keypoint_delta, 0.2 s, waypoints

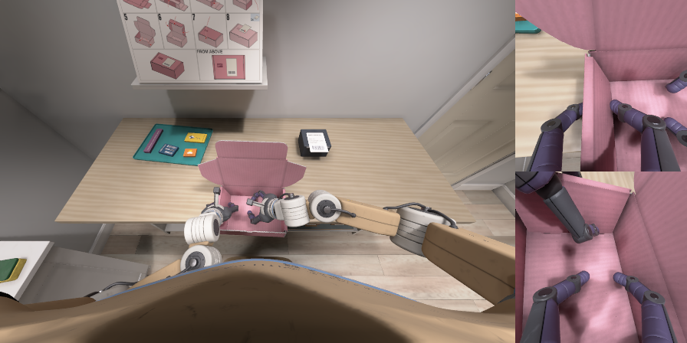R -21 607 251, -49 78 38, 25 -28 93, 35, tips 0 -25 146, 0 26 147. L -126 610 259, 3 79 61, 100 0 -5, 24, tips 0 20 145, 0 -20 146. Base. Head 0 56. Camera 1472, 0 83 56, 100 0 0

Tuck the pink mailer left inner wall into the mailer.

R501506499500506491505498512t500489503i500500500 L498500500489499501519500499t500491497i500516495
